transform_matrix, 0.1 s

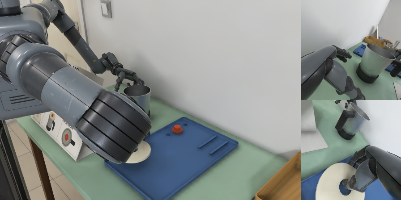R 350 -86 54, 0 1 -100, 66 76 1, 37, tips 17 20 124, 26 74 125, 6 74 125, -13 42 57. L 430 281 84, -28 -79 -55, -92 38 -8, 96, tips 17 13 122, 29 -106 123, 6 -107 125, -13 -40 66. Base. Camera 140 -845 618, 29 84 -45, 94 -35 -4
right matrix: -0.755 0.655 0.003 0.350 0.655 0.755 0.005 -0.086 0.002 0.006 -1.000 0.054; gripper: 0.037; thumb: 0.017 0.020 0.124; index: 0.026 0.074 0.125; middle: 0.006 0.074 0.125; ring: -0.013 0.042 0.057
left matrix: -0.274 -0.921 -0.276 0.430 -0.484 0.380 -0.789 0.281 0.831 -0.082 -0.550 0.084; gripper: 0.096; thumb: 0.017 0.013 0.122; index: 0.029 -0.106 0.123; middle: 0.006 -0.107 0.125; ring: -0.013 -0.040 0.066
base: 0.000 0.000 0.000

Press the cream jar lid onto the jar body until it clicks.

right matrix: -0.767 0.642 0.000 0.370 0.642 0.767 -0.003 -0.070 -0.002 -0.002 -1.000 0.075; gripper: 0.023; thumb: 0.018 0.033 0.122; index: 0.025 0.067 0.124; middle: 0.006 0.067 0.123; ring: -0.013 0.041 0.057
left matrix: -0.273 -0.921 -0.276 0.430 -0.484 0.380 -0.789 0.281 0.831 -0.082 -0.549 0.083; thumb: 0.017 0.014 0.122; index: 0.029 -0.105 0.123
